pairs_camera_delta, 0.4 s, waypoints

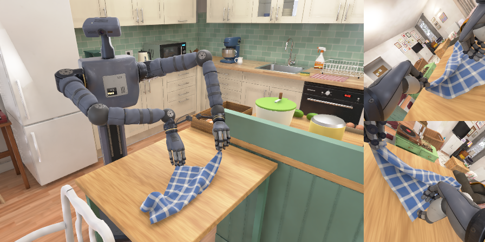R -8 188 1149, 7 91 40, 30 37 -88, 31, tips 15 24 124, 21 70 125, 4 70 125, -12 70 121, -27 72 109. L 172 125 1143, 3 99 -17, 7 17 98, 0, tips 9 -51 121, 20 -41 122, 4 -56 128, -13 -47 121, -28 -49 109. Base. Camera 679, -2 -92 -40

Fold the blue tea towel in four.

R: position x=-2 y=+11 z=+7 rotation rx=-0.1 ry=-0.3 rz=-0.1 grip=-1 thumb thumb_x=+0 thumb_y=-1 thumb_z=+0 index index_x=-1 index_y=+1 index_z=+0 middle middle_x=+0 middle_y=+0 middle_z=+0 ring ring_x=+0 ring_y=+0 ring_z=+0 little little_x=-1 little_y=-1 little_z=+0 | L: position x=-1 y=+1 z=+0 thumb thumb_x=+9 thumb_y=-21 thumb_z=-11 index index_x=-1 index_y=+9 index_z=-5 middle middle_x=+0 middle_y=+14 middle_z=-7 ring ring_x=+0 ring_y=+0 ring_z=+0 little little_x=+0 little_y=-1 little_z=+0 | base forward=+0 left=+0 turn_left=+0.0
